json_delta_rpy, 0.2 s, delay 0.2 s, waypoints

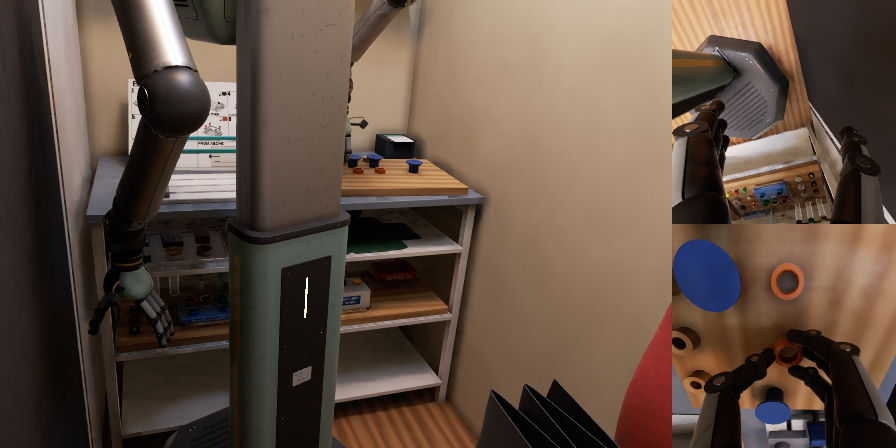R 399 -536 867, 0 -1 -100, -94 34 0, 28, tips 0 -18 144, 23 11 144, 0 28 147, -23 11 144. L 75 251 671, 0 2 -100, 66 75 2, 126, tips 0 76 145, 23 -74 147, 0 -74 147, -23 -74 147. Base. Camera -929 575 1301, 71 -61 -35, -63 -78 6

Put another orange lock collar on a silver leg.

{"right": {"position": {"x": 0.6, "y": 0.2, "z": 2.4}, "rotation": {"roll": 0.4, "pitch": 0.1, "yaw": -0.1}, "grip": 0.11, "thumb": {"thumb_x": 0.0, "thumb_y": 14.9, "thumb_z": -6.4}, "index": {"index_x": 0.0, "index_y": -2.7, "index_z": -1.0}, "middle": {"middle_x": 0.0, "middle_y": -24.3, "middle_z": -7.1}, "ring": {"ring_x": 0.0, "ring_y": -0.9, "ring_z": -0.3}}, "left": {"position": {"x": 0.1, "y": 0.2, "z": -0.1}, "rotation": {"roll": -0.1, "pitch": 0.1, "yaw": -0.1}}, "base": {"forward": 0.1, "left": 0.1, "turn_left": 0.1}}
